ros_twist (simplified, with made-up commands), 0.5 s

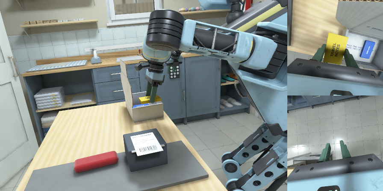R 454 -434 926, 27 -41 -87, -85 -52 -2, 30. L 484 115 924, 23 12 -97, 46 -89 0, 57. Base. Camera 276 967 1220, 25 -92 -31, -97 -24 -9

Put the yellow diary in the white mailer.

right_twist: {linear: {x: 0.000, y: 0.000, z: 0.000}, angular: {x: 0.00, y: 0.00, z: 0.00}}
right_gripper: {position: 0.030}
left_twist: {linear: {x: 0.103, y: -0.161, z: 0.000}, angular: {x: 0.00, y: 0.00, z: 0.00}}
left_gripper: {position: 0.047}
cmd_vel: {linear: {x: 0.000, y: 0.000}, angular: {z: 0.000}}
